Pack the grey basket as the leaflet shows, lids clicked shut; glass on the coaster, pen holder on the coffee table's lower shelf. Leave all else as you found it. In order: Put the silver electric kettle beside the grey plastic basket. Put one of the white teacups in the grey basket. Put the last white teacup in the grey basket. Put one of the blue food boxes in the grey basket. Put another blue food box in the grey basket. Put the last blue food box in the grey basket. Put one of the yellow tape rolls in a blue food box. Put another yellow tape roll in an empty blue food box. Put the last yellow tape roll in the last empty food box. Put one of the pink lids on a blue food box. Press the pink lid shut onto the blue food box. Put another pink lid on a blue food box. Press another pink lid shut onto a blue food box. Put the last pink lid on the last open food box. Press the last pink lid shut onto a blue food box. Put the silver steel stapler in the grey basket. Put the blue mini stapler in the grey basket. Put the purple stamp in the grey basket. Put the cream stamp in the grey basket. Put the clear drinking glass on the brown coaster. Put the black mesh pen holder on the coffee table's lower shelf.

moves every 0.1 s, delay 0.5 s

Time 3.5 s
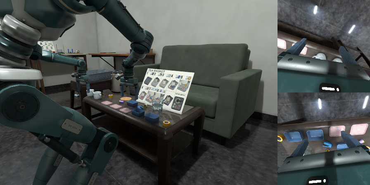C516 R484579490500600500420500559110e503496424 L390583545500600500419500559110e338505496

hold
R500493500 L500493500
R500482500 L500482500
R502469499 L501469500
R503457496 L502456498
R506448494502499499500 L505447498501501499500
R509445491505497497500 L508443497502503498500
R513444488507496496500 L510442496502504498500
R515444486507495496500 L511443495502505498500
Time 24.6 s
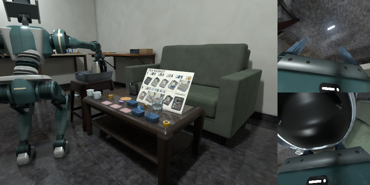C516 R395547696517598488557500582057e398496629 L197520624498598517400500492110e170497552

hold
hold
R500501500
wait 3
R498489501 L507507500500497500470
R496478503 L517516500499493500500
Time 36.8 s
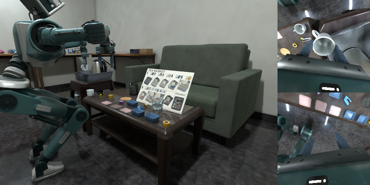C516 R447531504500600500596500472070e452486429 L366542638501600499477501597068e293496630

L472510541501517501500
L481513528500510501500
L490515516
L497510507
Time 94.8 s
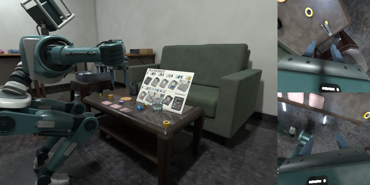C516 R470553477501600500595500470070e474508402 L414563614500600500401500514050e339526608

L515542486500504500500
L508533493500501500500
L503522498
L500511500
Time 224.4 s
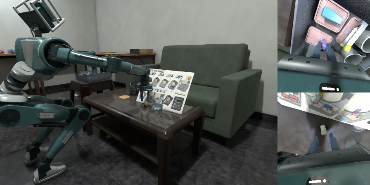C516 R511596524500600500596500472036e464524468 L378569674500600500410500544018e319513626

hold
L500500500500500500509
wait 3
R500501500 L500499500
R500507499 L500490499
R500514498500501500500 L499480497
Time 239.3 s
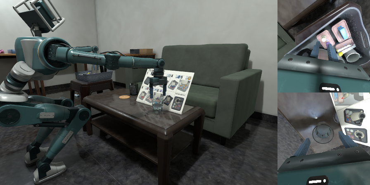C516 R531579494500600500585500552096e464518461 L385555668500600500400500493027e323506626

R500505499 L498500494
R499513499 L493500485
R499520499500501500500 L488500475e470500505
R499523498 L484500465e462500504
R499522498 L480500456e461500503
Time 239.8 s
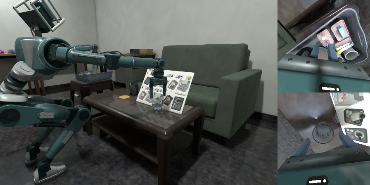C516 R531579494500600500585500552096e464518461 L385552668500600500400500493027e324505625

R500518499500500500495 L478500451500499500500
R500511500 L477500448
L476500448499500500500
R500500500500500500495 L476500448
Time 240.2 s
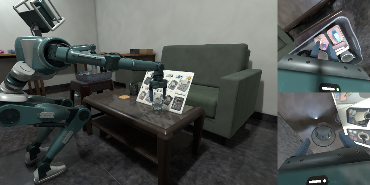C516 R531585494500600500586500551096e464520461 L382552659500600500400500493027e316505627

L476500448
R500500500500500500495 L478500451
L481500457e485498497
R500500500500500500495 L485500466e491495497
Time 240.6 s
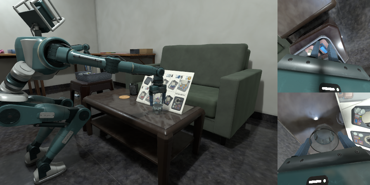C516 R531592493500600500586500551091e463523463 L372552638500600501400500492027e299505627

L490500476e496497498
L494500487
hold
L500500499
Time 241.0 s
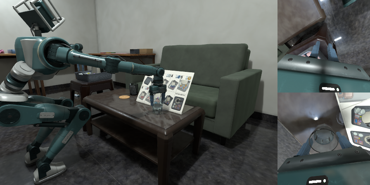C516 R531592493500600500586500551081e463524463 L362551616501600501400501493027e289506626

hold
hold
R500499500
R500491501
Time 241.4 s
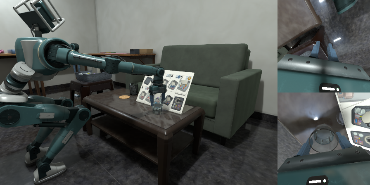C516 R531592493500600500586500551081e463524463 L358551607500600500400500492027e285505625

R499483503
R494476510
R488475518
R482478527
R478483533
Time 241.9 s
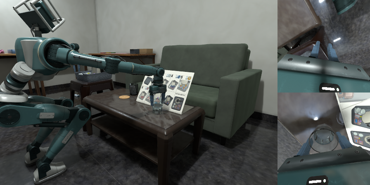C516 R531592493500600500586500551081e463524463 L358551607500600500400500493027e285505625

R476487536
R476489536
R476491537
R475492538
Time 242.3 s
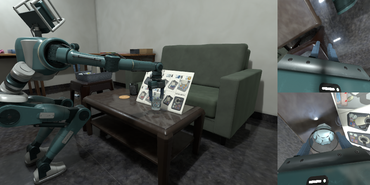C516 R528584498500600500586500551081e464521460 L358551607500600500400500493027e285505625

R475493537
R475494537
R476495537
R476495537
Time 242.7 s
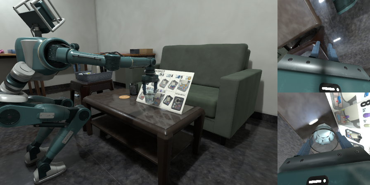C516 R518578513500600500586500551081e464519461 L358551607500600500400500493027e285505625

R475495537
R475495537
R475496537
R475496537
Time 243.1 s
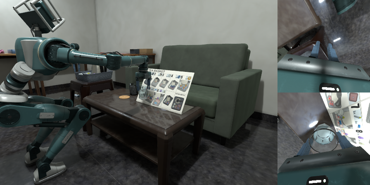C516 R507575529500600500586500551081e464519467 L358551607500600500400500493027e285505625

R475497537
R476497537
R476498537
R476499537
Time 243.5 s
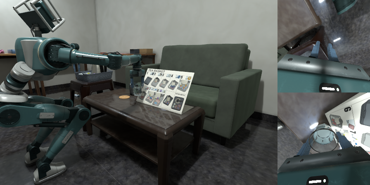C516 R496573546500600500586500551081e464520478 L358551607500600500400500493027e285505625

R476502537
R476504535
R479507530
R484509524
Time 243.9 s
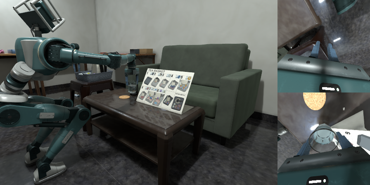C516 R485573563500600500586500551081e461520491 L358551607500600500400500493027e285505625

R489512516
R494511509
R498506504
hold
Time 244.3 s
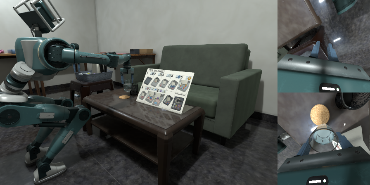C516 R474574579500600500586500551081e455520506 L358551607500600500400500493027e285505625

hold
hold
R499504501
R497511501
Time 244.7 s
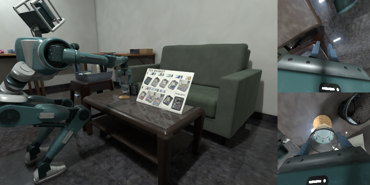C516 R469579586500600500586500551081e450522514 L358551607500600500400500493027e285505625

R496516501
R496516502
R497514502
R498512501
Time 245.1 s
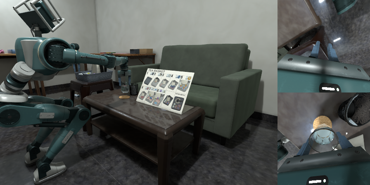C516 R469580587500600500586500551081e450522514 L358551607500600500400500493027e285505625

R500508500500501500500
R500505500
R500502500
R500501500500500500511
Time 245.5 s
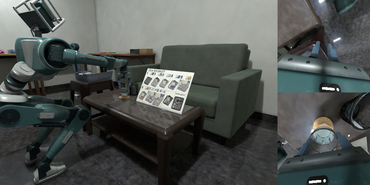C516 R467586588500600500586500551081e448525515 L358551607500600500400500493027e285505625

hold
hold
hold
hold
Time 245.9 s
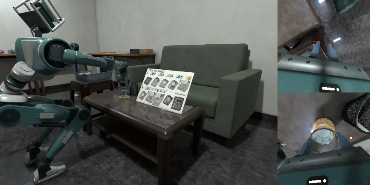C516 R467590588500600500586500550081e447527516 L358551607500600500400500493027e285505625

hold
R500490500
R500480499500500500512
R502474495
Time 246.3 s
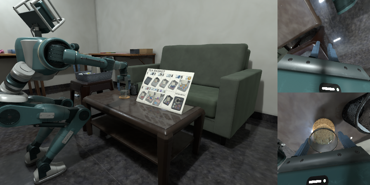C516 R467591588500600500586500550092e447527516 L358551607500600500400500493027e285505625

R504474488
R509477473
R514482456499501501500
R517487446499502501500
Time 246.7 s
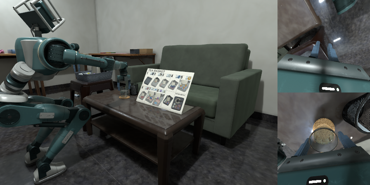C516 R467589588500600500586500550092e448526516 L358551607500600500400500493027e285505625

R518489443500502500500
R518491441500502500500
R519492441499503501500
R519493441499503501500
